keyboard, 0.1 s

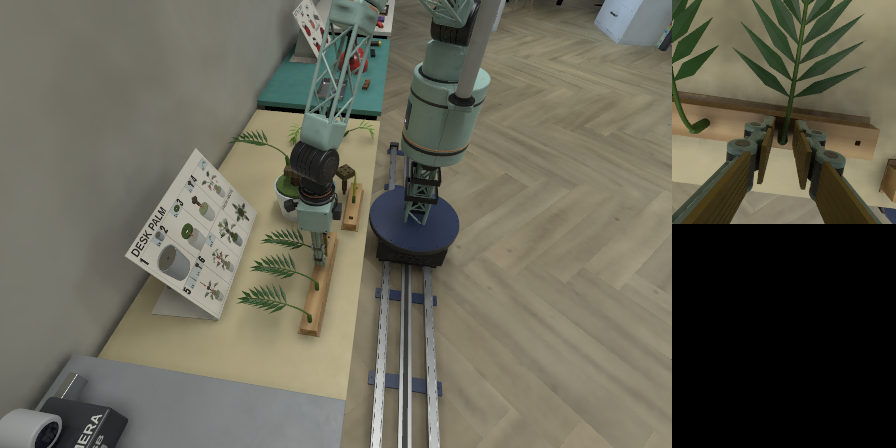R -29 799 634, 3 100 0, 15 0 99, 24. Base. Camera 1583, 1 72 69, 100 -2 0

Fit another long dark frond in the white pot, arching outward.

> x24
